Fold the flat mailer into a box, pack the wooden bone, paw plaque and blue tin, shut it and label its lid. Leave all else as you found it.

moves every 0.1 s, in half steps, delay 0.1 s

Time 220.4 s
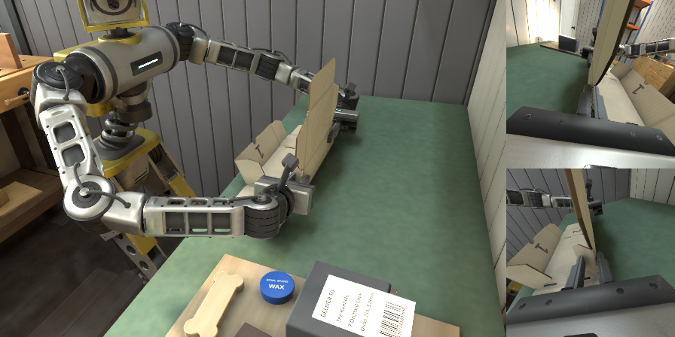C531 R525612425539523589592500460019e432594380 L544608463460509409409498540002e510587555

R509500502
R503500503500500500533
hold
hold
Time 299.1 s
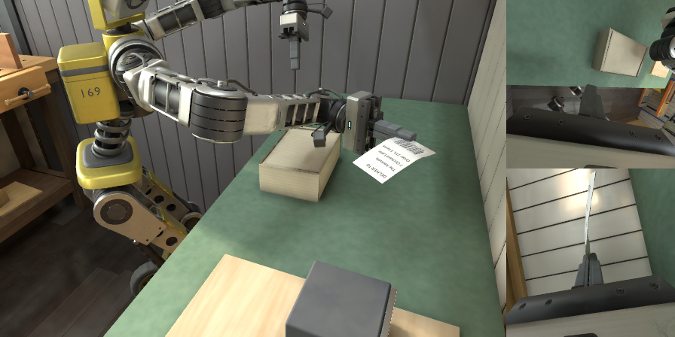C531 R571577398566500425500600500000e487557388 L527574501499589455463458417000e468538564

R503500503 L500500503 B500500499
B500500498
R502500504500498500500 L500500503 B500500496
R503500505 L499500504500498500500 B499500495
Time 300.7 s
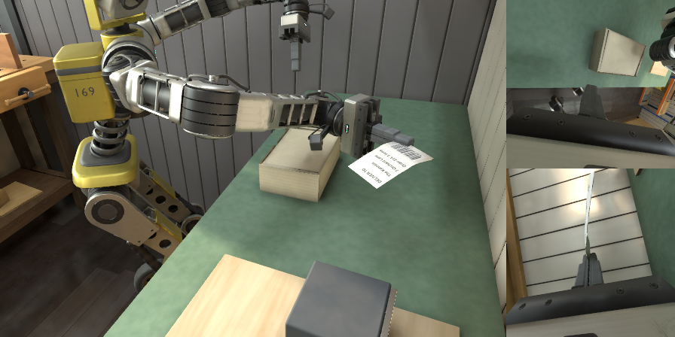C531 R568577394564500423500600500000e484554388 L527575498498589455461458418000e472538567

R529500544500492500500 L501498534500492500500 B499500479
R530502545500492500500 L501502534500492500500 B499500478
R532500549500492500500 L501502537500492500500 B498500478
R531500551500492500500 L501500537500490500500 B498500477
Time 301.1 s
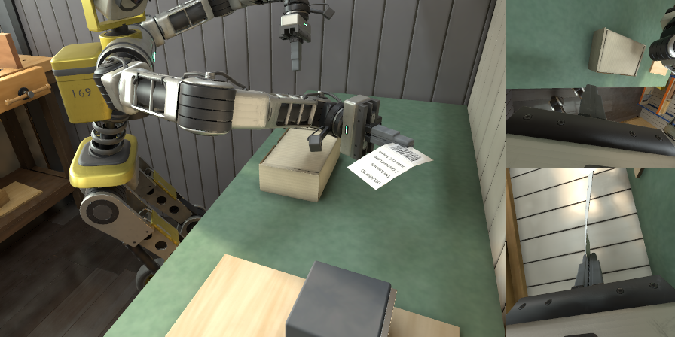C531 R568577393564500423500600500000e483554388 L527574498498589455460458419000e475537569

R531500551500490500500 L500500538500490500500 B498500477
R535500552500490500500 L501500540500492500500 B499500476
R534500553500490500500 L501500540502492501500 B499500476
R536500554500490500500 L501500540502490501500 B498500476
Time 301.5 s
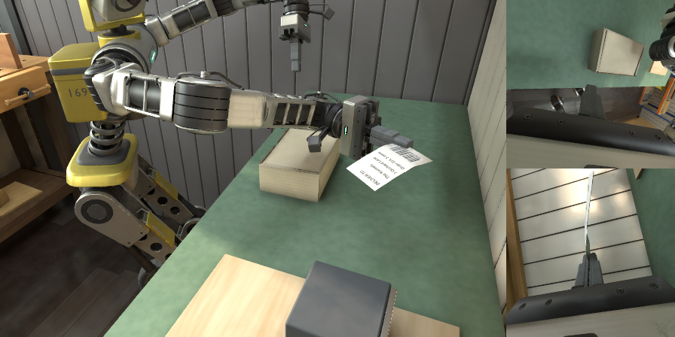C531 R567577392564500423500600500000e481554390 L527574497498589455460458419000e477537571

R536500554500490500500e528496535 L500500541500490500500 B498500476
R534500556500490500500e530492539 L500500541500490500500 B498500476
R536500554500490500500e528496538 L503500541500492500500 B498500477
R536500554502490501500 L501500540500492500500 B498500477
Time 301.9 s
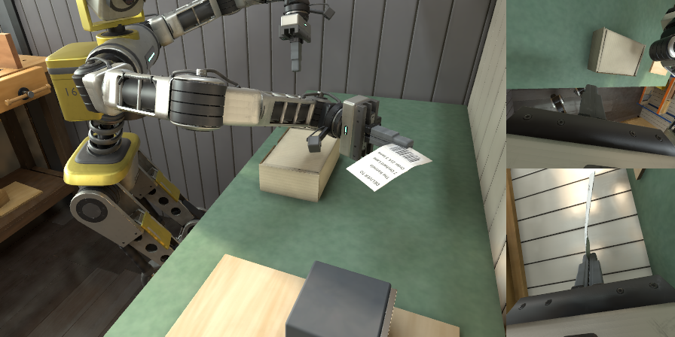C531 R567577392564499423500600500000e479553392 L527574497498589455460458418000e480537573

R536500554502490501500 L500500541500490500500 B499500477
R534500553500490500500 L501500540500490500500 B499500478
R534500553500492500500 L501500540500492500500 B498500478
R533500552500492500500 L500500538500492500500 B498500479
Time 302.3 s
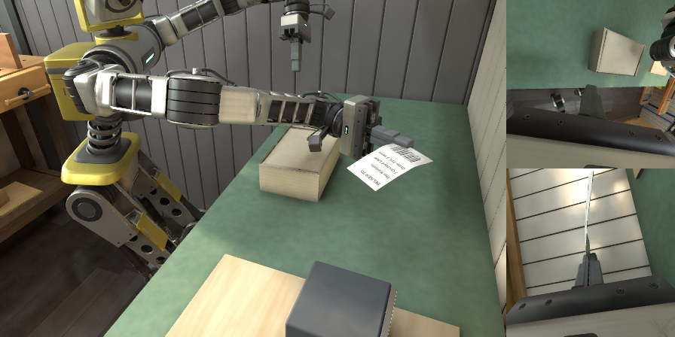C531 R568577392564500423500600500000e477554394 L528574497498589455460458418000e482538576

R531500551500490500500 L501500537500490500500 B499500480
R531500548500490500500 L502500535500492500500 B499500481
R530500545500492500500 L501500534500492500500 B498500481
R528500545500492500500e519500533 L499500533500492500500 B498500482
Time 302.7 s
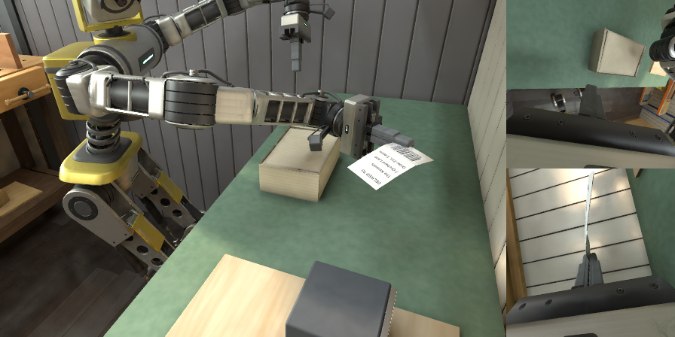C531 R568577393564500423500600500000e475555397 L528574498498589455460458418000e484538577

R526500544500492500500e518498532 L499500533500492500500 B499500484
R526500541500492500500 L501500531502494501500 B499500485
R524500537500494500500 L502500530502494501500e487494520 B499500486
R522500533500494500500 L500500526500494500500 B499500487
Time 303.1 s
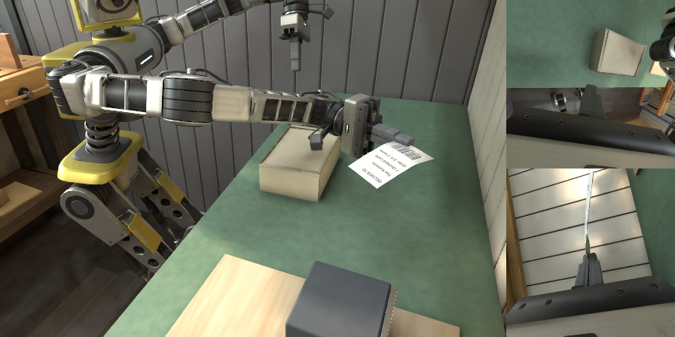C531 R569577394565500424500600500000e474556400 L527574499498589455461458418000e485539579

R522500533500494500500 L500500523500494500500 B499500489
R519500531500494500500 L500500523500494500500 B500500490
R516500528500494500500 L499500520500496500500 B500500492
R514500524 L502500517500496500500 B499500493
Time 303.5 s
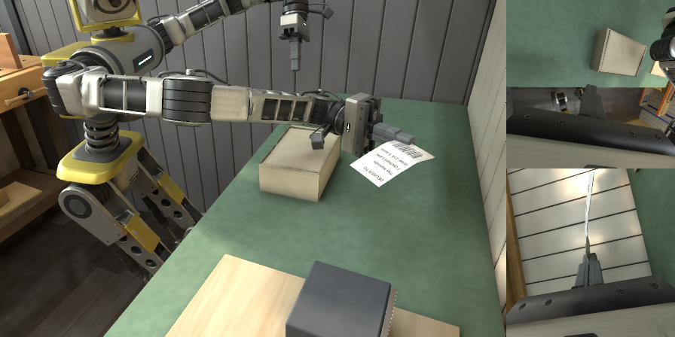C531 R569577395565500424500600500000e473557403 L527574499499589455462458418000e485538581

R512500520500496500500 L499500514 B499500495
R509500515 L498500512500498500500 B500500496
R508500512 L500500510500498500500
R507500511500498500500 L501500508500498500500
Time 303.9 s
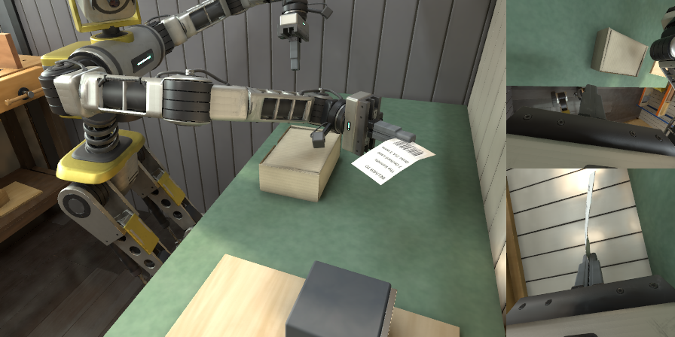C531 R570577397566500425500600500000e473558405 L527574501499589455462458417000e485539582

R504500508
R502500504 L500500503
R503502503 L500500503
hold
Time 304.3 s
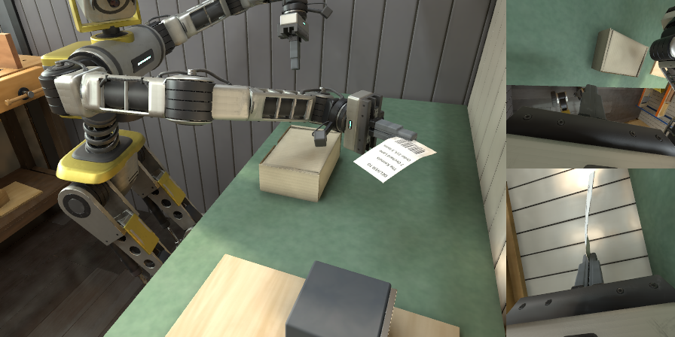C531 R571577399567500425500600500000e473558407 L527574502499589455463458417000e484539583

hold
hold
R477502538501486498500
R451504576503474497500
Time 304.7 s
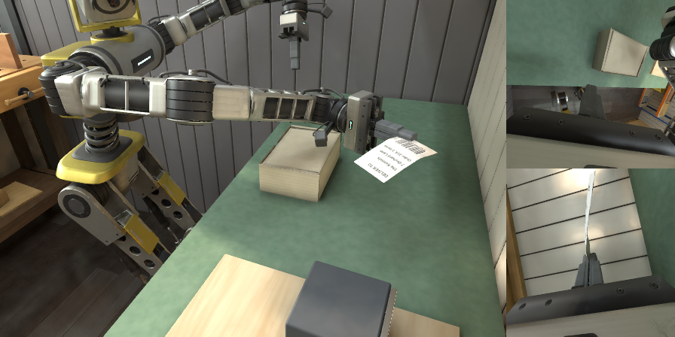C531 R572577399567500425500600500000e474558407 L527574502499589455463458417000e484539583

R438504594503468497500
R437506601503466497500e483482471
R436506605503464497500
R433506605503464497500
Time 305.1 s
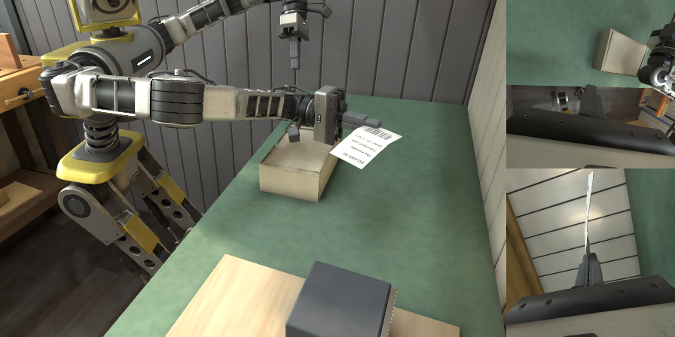C531 R559578418582500443502600503000e469555398 L527574502499589455463458417000e484539583

R433508605504464495500
R434510604504464495500e500498500
R434516601503464497500
R435520597503466497500
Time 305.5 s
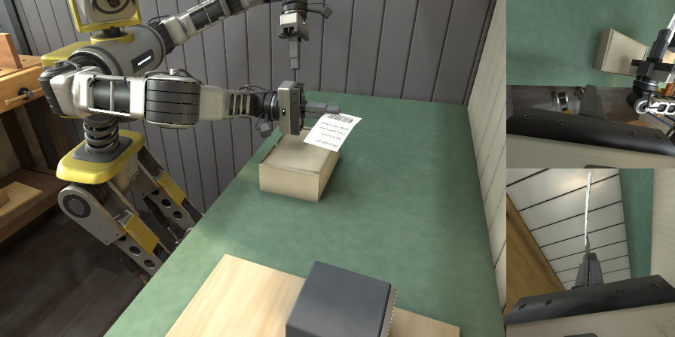C531 R544580441595499468503600506000e468554397 L527575502499589455463458417000e484539583

R443526580504474498500
R455524562501484498500
R475516534500492500500e511506519
hold
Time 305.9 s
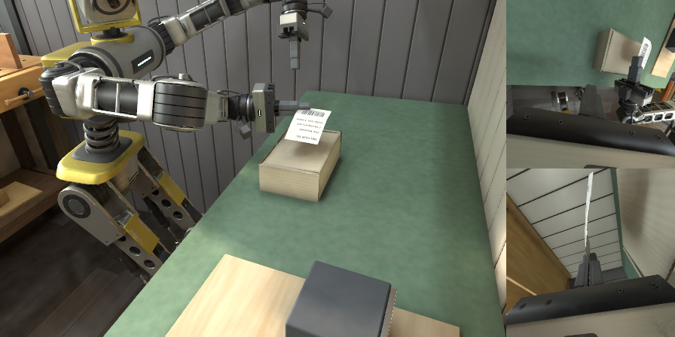C531 R532585459599498487503600508000e471558400 L527574502499589455463458417000e484539583

hold
hold
R498530499500498500500 L507500459507498495500
R497558497 L512498418512498492500
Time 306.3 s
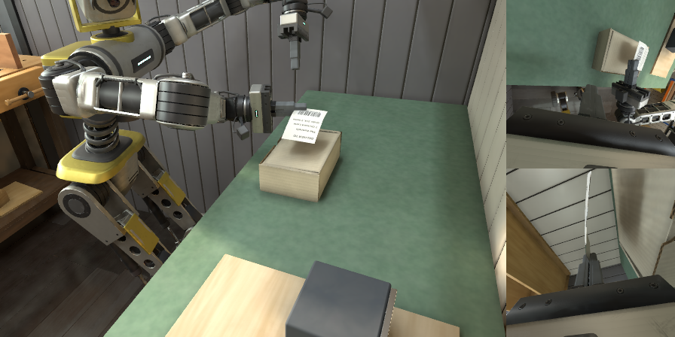C531 R531586460599498488503600508000e471558401 L527574502499589455463458417000e484539583

R499562494500498500500 L515498392516498490500
R501546498e502526507 L516500387516496487500
R499526502e504510508 L513502388516496487500
L511508388516498487500
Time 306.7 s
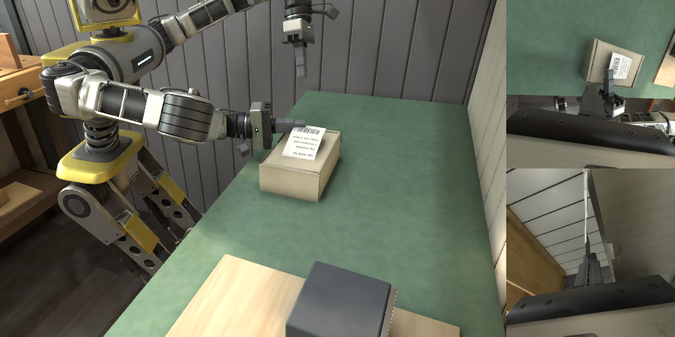C531 R531598460599498490503600508000e471565402 L530574481507593465462470412000e491533562

L503518387516498487500
L494528390516496487500
L483538394514496488500
L478548400510498490500
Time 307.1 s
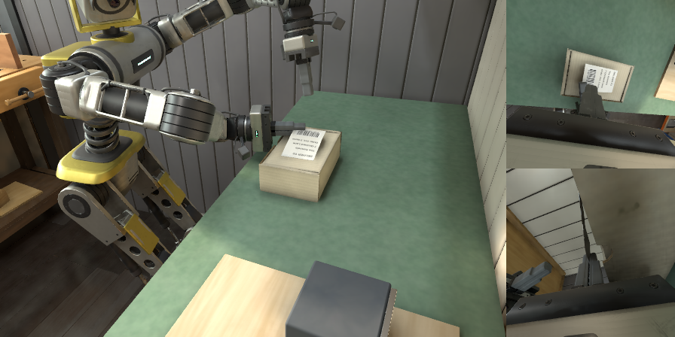C531 R530599460599498489503600508000e472565403 L531578456516596477462485409000e492531534

L481564412
L484576431501500498500
L492578462
L498570490
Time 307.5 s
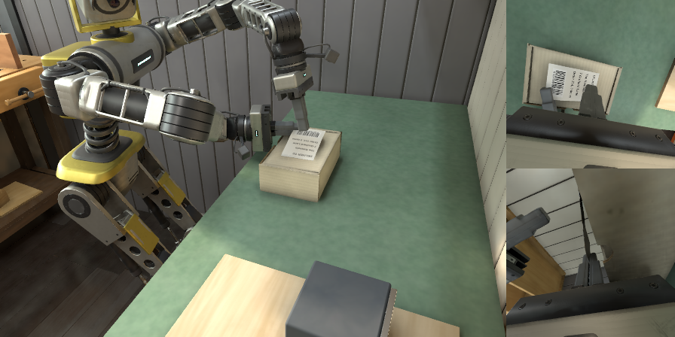C531 R530599460599498489503600508000e472565403 L527592437520596483462491408000e488538513

L500554503
L500538503
L500520500
L498508499500500500500
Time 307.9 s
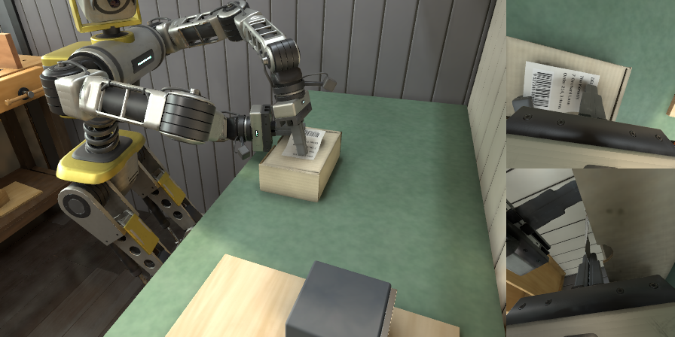C531 R530599460599498489503600508000e472565403 L527604436521596482462491408000e489544512

hold
hold
R502496501
R502492501500500500513
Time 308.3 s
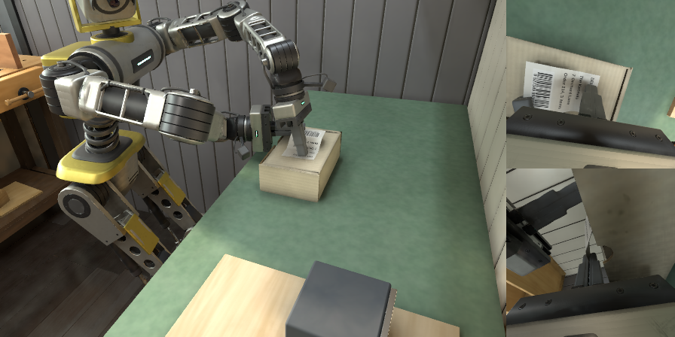C531 R530599460599498489503600508000e472565403 L527604436521596482462491408000e489544512

R502492501
hold
hold
R499500502
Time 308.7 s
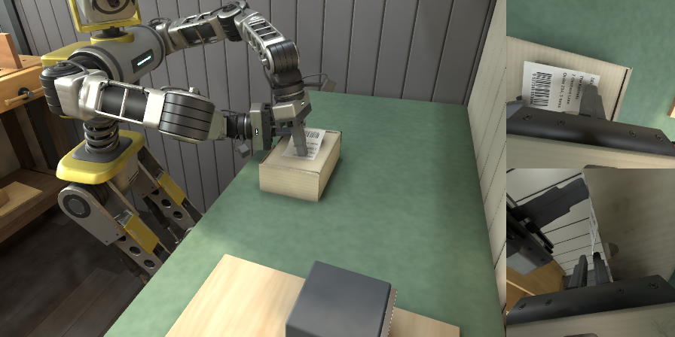C531 R530598460599498489503600508013e472564403 L527604436521596482462491408000e489544512

R492498517
R480496535499498502500 L499504502
R451490551497488507500 L495482506504500498500
R429486556493480512511e507482513 L494460513510500498540e489468501
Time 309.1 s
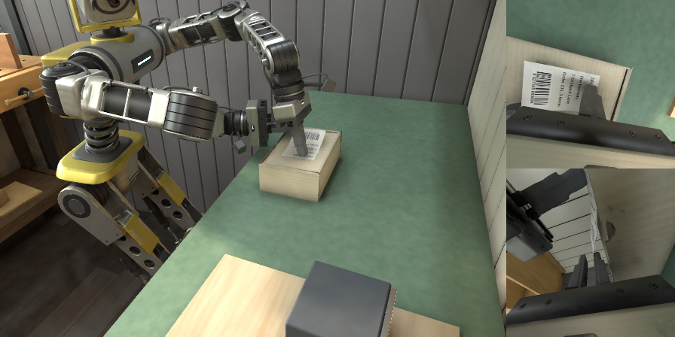C531 R527597466600499491502600507013e473565405 L527603436521596483462492408000e489544512

R435484555490474515500e505470509 L500468526511500496540e494470508
R457488550489474517500 L507494536511500496540e502482517
R481494531492484509500 L509514528506500499514
R494498511497494503500 L504520511
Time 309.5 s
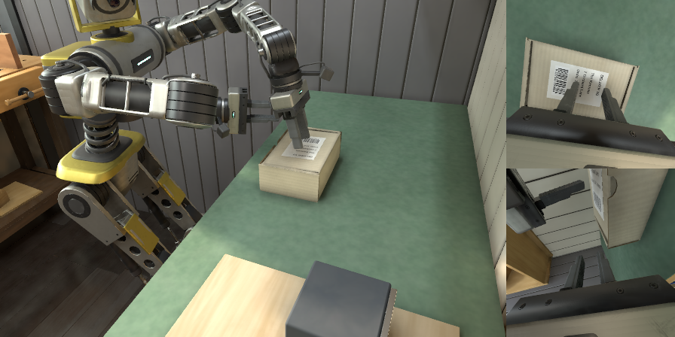C531 R514594477599510509490599499024e474560407 L527599442524597490462500407048e489539514

L500528503500500500500
L502530501
L502518501
L500506500
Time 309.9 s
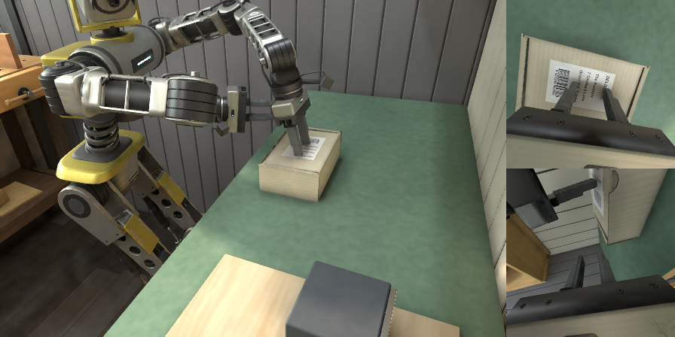C531 R514594477599511510489599499024e474559407 L527604442524597490462500407048e490540515

L500490503
L504474508
L513478526
L517502539
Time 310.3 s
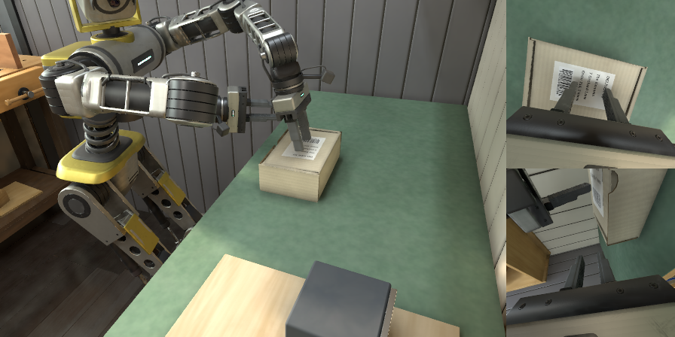C531 R514594477599511510489599499024e474559407 L528600444524597490462500407048e490539516

L513522528
L502528510
R500500500 L497518500
hold
